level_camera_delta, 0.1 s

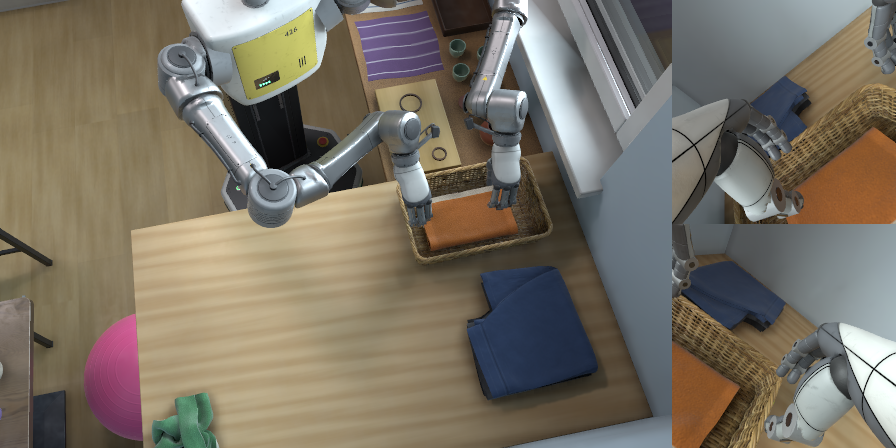R 156 1360 600, 4 100 -7, 26 -8 -96, 48, tips 13 19 134, 25 83 135, 6 83 135, -11 83 131. L 345 1358 639, -2 100 -8, -9 7 99, 47, tips 13 -19 134, 25 -83 136, 7 -83 135, -12 -83 132. Base. Camera 1534, -3 92 38, 100 4 0

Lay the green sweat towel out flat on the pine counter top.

R500500500500500500501t500501500i500500500m500500500r500499500 L500500500500500500501t500500500i500501500m500500500r500501500 B500500473
